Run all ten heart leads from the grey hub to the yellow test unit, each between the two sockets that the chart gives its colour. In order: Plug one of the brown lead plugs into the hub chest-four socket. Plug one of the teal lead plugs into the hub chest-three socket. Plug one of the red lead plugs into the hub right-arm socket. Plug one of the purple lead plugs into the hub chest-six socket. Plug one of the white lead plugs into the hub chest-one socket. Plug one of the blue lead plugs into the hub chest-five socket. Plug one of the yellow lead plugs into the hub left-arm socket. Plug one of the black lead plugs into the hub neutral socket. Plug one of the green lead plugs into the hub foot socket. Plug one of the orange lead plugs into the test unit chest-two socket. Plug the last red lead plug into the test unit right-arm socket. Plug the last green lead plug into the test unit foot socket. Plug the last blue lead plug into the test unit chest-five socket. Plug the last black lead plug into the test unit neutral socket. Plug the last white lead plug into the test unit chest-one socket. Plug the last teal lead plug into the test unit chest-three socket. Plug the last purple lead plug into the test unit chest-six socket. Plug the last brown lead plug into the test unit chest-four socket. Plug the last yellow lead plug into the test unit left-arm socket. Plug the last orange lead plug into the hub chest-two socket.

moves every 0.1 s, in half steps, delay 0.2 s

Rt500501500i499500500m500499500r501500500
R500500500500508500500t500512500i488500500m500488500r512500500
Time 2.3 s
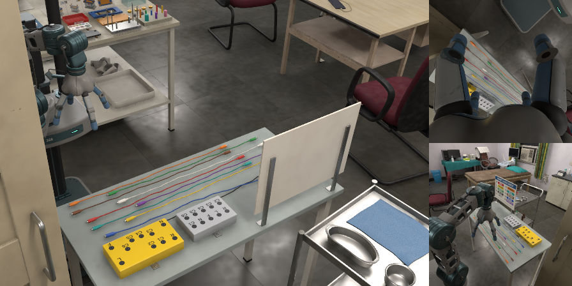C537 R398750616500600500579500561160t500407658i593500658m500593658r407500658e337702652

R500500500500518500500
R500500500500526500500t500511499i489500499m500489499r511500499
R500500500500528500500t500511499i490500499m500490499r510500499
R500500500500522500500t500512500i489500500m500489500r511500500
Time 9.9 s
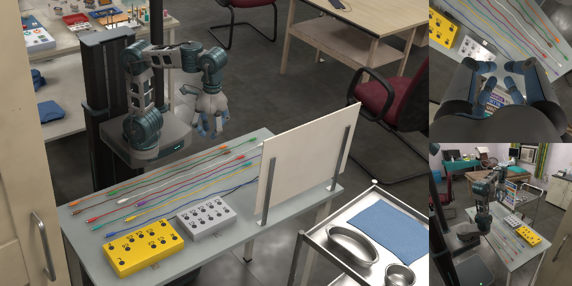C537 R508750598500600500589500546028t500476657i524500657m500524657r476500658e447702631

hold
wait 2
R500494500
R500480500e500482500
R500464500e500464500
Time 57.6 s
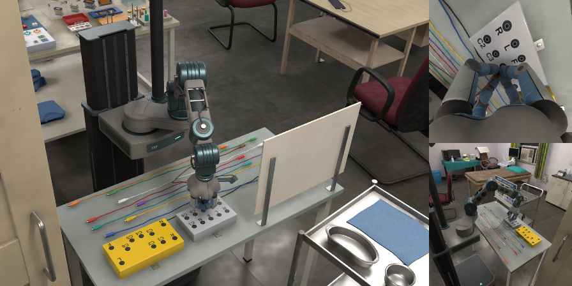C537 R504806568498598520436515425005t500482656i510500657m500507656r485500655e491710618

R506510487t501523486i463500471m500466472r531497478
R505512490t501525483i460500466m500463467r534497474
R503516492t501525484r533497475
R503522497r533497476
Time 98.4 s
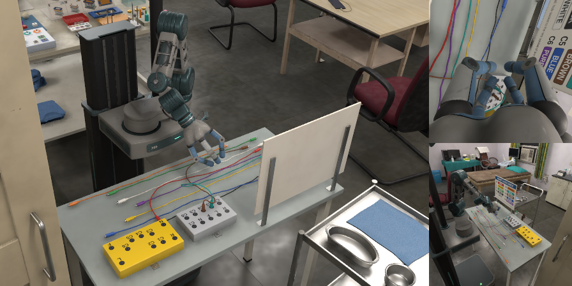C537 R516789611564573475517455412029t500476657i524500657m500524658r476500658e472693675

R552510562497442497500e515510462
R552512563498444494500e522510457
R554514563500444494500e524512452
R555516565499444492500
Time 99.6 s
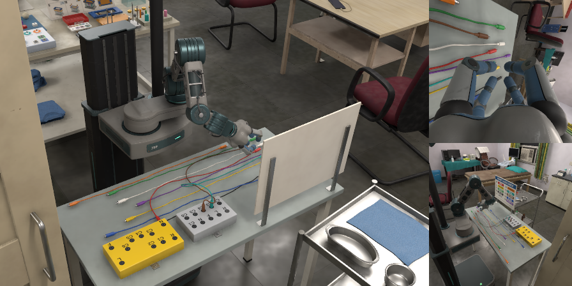C537 R552802656557564551581445480029t500476657i524500657m500524658r476500658e490706650

R501502502
hold
hold
hold
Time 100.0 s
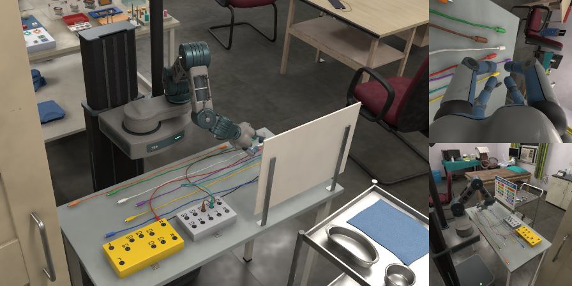C537 R555805659556564553581445480029t500476657i524500657m500524658r476500658e492708649

R507508512501500502500
R515520527501502502500
R520534540
R521542543500504500500e518524512
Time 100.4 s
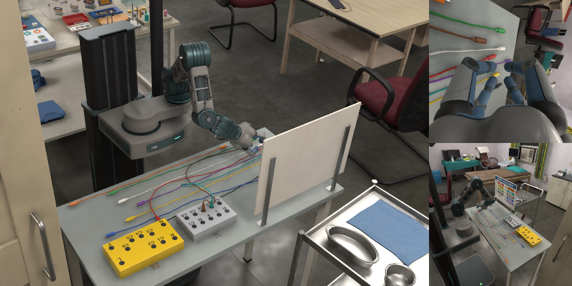C537 R556807660556564553582446480029t500476657i524500657m500524658r476500658e493709649

R514542531500504500500
R506534517
R502522506500502500500
R501514502
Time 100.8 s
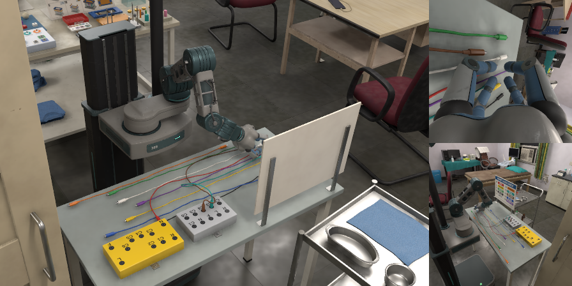C537 R559815668556564552581446478029t500476657i524500657m500524658r476500658e497713651

hold
R500502500t500505500i495500500m500495500r505500500
R500504500
R500504500t500505500i495500500m500495500r505500500
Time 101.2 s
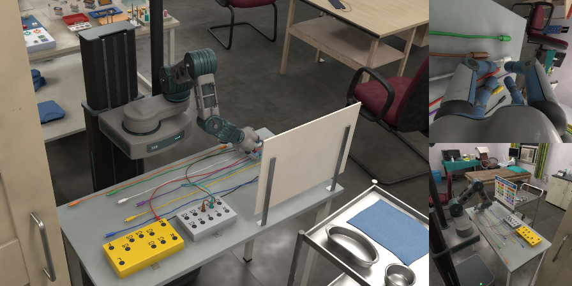C537 R559817668557564551581446477029t500476657i524500657m500524658r477500657e498715650

R499504498r502500500
R499504498t500503499i495500498m500495498r505500498
R500504500t500503499i495500498m500495498r505500498
R500504500t500503499
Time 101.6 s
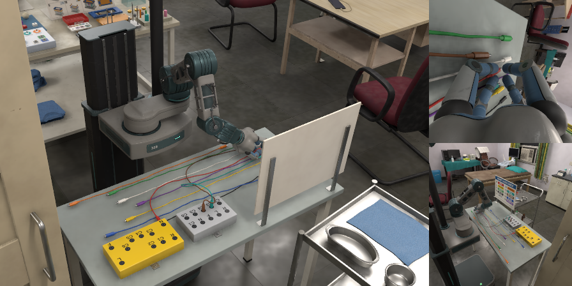C537 R559818668557564551581446477018t500481658i518500657m500519657r481500657e498716649

R500504500
R500506500
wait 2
R500508500
hold
R500506500
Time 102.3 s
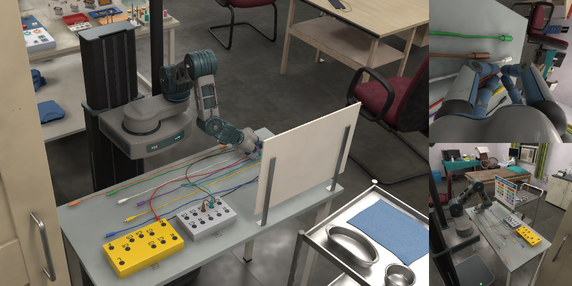C537 R559818668557564551581446477012t500483657i514500656m500514656r483500657e498716649

R502500499
R500492500
R500482500
R500470500
R500466500
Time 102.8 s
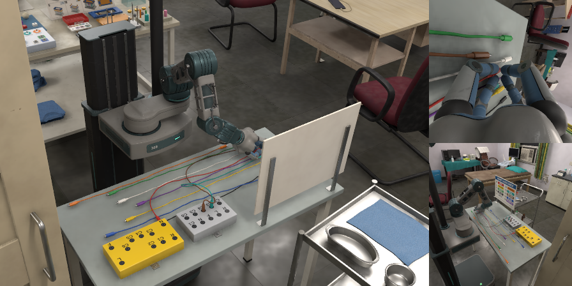C537 R559818668557565551581446477013t500482657i514500656m500514656r482500657e498715649

R500476500
R500490500
hold
hold
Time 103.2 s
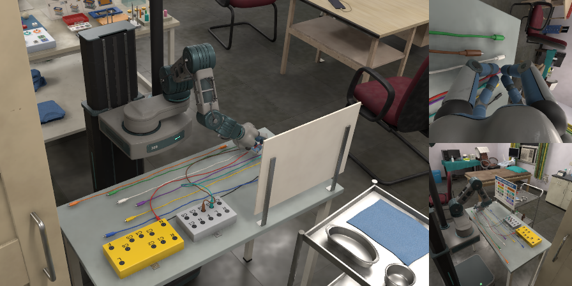C537 R559812668557565551581446477013t500482657i514500656m500514656r482500657e496711652

hold
hold
hold
hold
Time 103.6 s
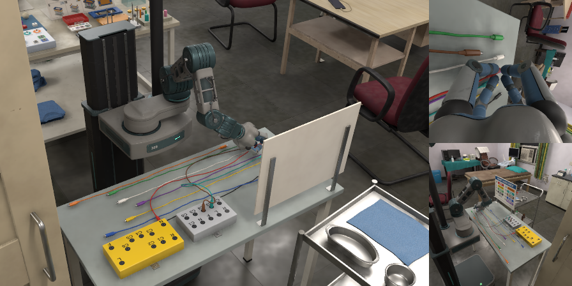C537 R559812668557564551581446477013t500482657i514500656m500514656r482500657e496711652

hold
hold
hold
hold
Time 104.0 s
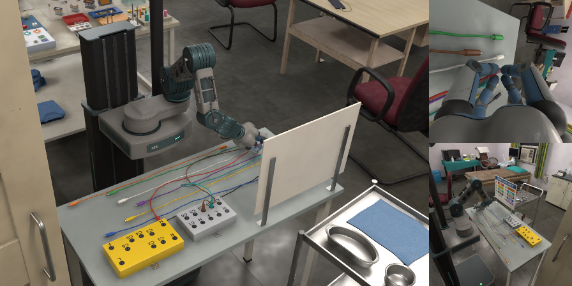C537 R559812668557564551581446477013t500482657i514500656m500514656r482500657e496711652

hold
hold
hold
hold
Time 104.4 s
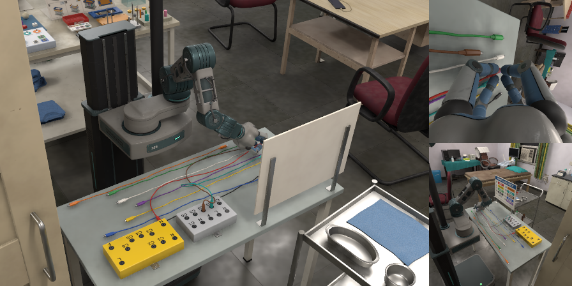C537 R559812668557564551581446477013t500482657i514500656m500514656r482500657e496711652

R483480479497506499500
R466462455496514500500
R446458431497530503500
R436466417501544508500
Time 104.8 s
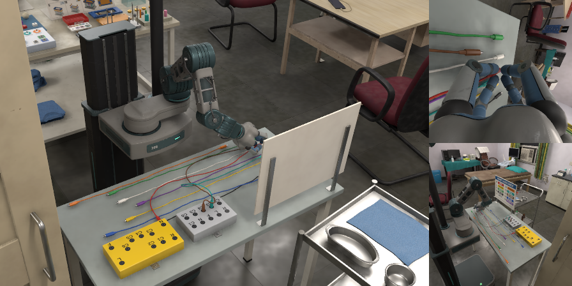C537 R558811666558565550581446477013t500482657i514500656m500514656r482500657e495710653

R435474414504552509500
R436480417504554509500
R440484422503554507500
R443486425505554507500e464480533
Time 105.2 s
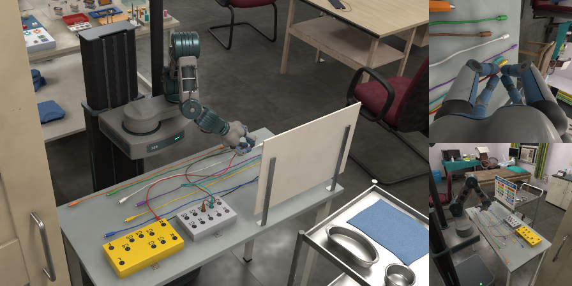C537 R546803650567567532573449455013t500482657i514500656m500514656r482500657e483702657

R445488429505556507500
R446488431504556505500
R447490430505556502500e481488529
R448492432504554500500e482492526
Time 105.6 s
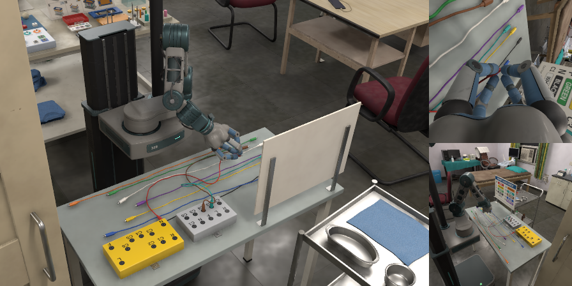C537 R534800634571570506552454428013t500482657i514500656m500514656r482500657e475697663

R449492434502554499500e486494525
R449492434502556499500e490494523
R450492431503556497500e495492519
R448494432501556497500e499496513
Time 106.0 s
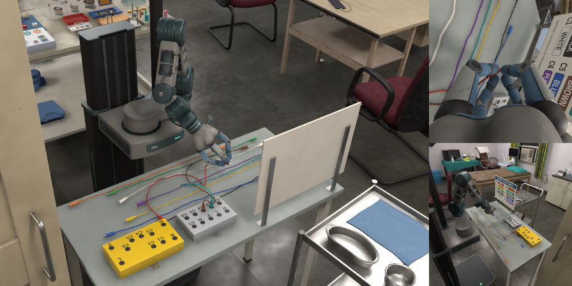C537 R523798619568571480519457412013t500482657i514500656m500514656r482500657e471695669

R447496428500556496500e501498508
R447496430499554496500e502500506
R444498427498556494500e504500499
R443498424498556494500e508500488
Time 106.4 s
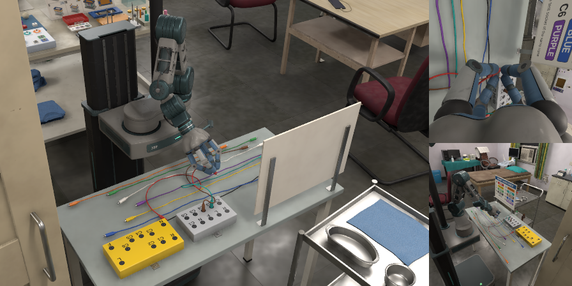C537 R511797604556570456482458411013t500482657i514500656m500514656r482500657e471694671

R438500417496556495500
R436502411494554496500
R429506405492546501500
R424510398490536508500
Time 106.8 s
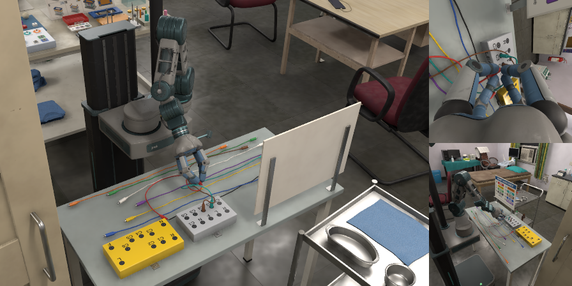C537 R498796587537567436447459426013t500482657i514500656m500514656r482500657e472695669

R419520396493524516500
R420530402495514521500
R437542432496508519500t500502499i499500500m500499500r502500499
R460546464498504511500t500499501i503500502m500503502r497500502
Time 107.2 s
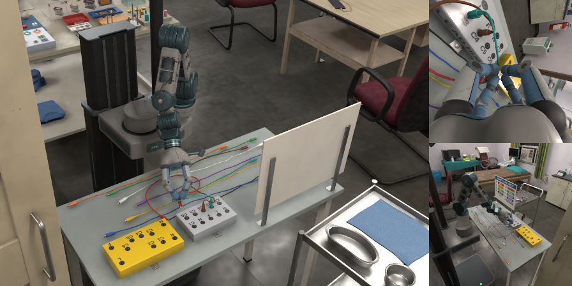C537 R482799566516564425431453445011t500484657i514500656m500514656r485500656e474697655

R484536487t500501500i499500500m500499500r501500500
R496524495
Rt500499500i501500500m500501500r499500500
Rt500499501i502500501m500502501r498500501
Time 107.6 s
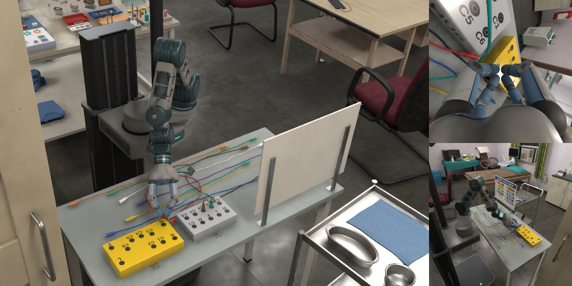C537 R472807557507564424433446448012t500484657i515500657m500515657r485500657e471703642

R501500502
hold
hold
hold
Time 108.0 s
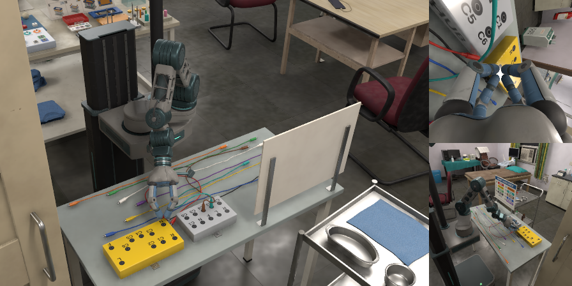C537 R472808556507564424434446448013t500484658i515500657m500516657r484500657e471704641

hold
hold
hold
R498490501503492501500
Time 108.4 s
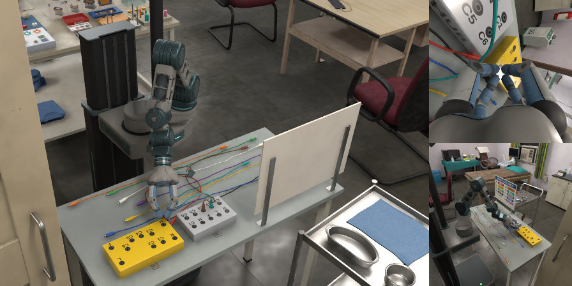C537 R472808557507564424434446448013t500484658i516500657m500516657r484500657e471704641

R494478502508484503500
R487470505510478505500
R485470510512472504500e481482512
R481472512512468504500e479482502
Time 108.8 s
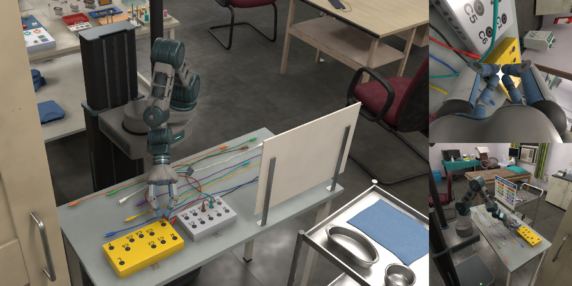C537 R472806557511566426437447443013t500484658i516500657m500516657r484500657e470703643

R481476512510468503500e479488495
R479480512509466501500e477492490
R477482513507466502500e474496482
R475482514506466500500e472496478
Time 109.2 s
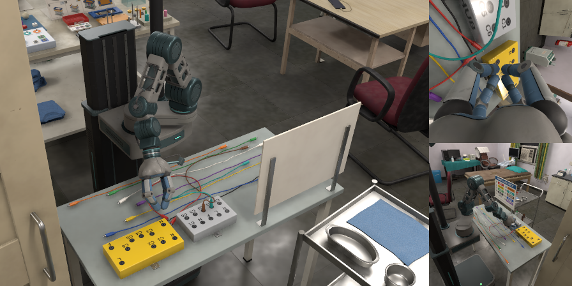C537 R469800560523572435452450428013t500484658i516500657m500516657r484500657e466699645

R476484516504466499500e468500474
R476486516501464497500e465504471
R474488516500464496500e460506468
R471488520500466494500e455506468
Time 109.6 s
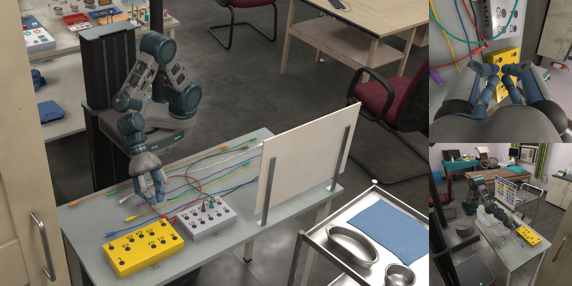C537 R465797563537575445472453416013t500484658i516500657m500516657r484500657e461698641

R470488522498468494500e454508470
R474488521496476495500e464504479
R479492517497484497500e476500488
R487494509497492499500e486498492
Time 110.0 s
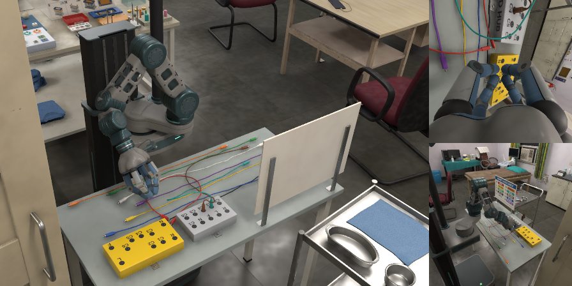C537 R459794568551573455491453412013t500484658i516500657m500516657r484500657e453699636

R493498505e494496496
hold
R500500500
hold
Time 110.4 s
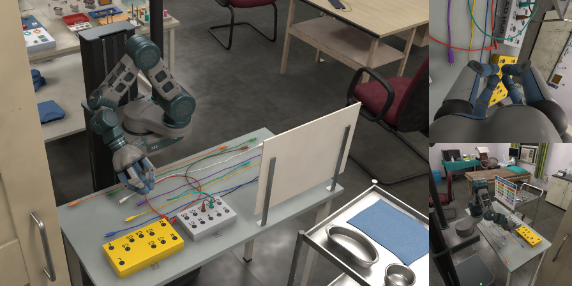C537 R456792570555572458497451413013t500484658i516500657m500516657r484500657e449699634

hold
hold
hold
R506502500497502497500t500492500i508500501m500508501r492500501
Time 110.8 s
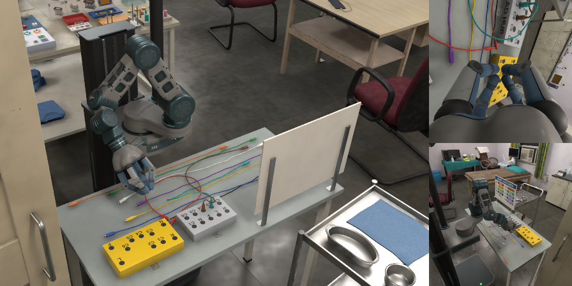C537 R456792570555572458497451413013t500484658i516500657m500516657r484500657e449699634

R515508501492504495500
R522532500490504491500i507500500m500507500r493500500
R523556500492506490500e458524473
R516560498495504491500
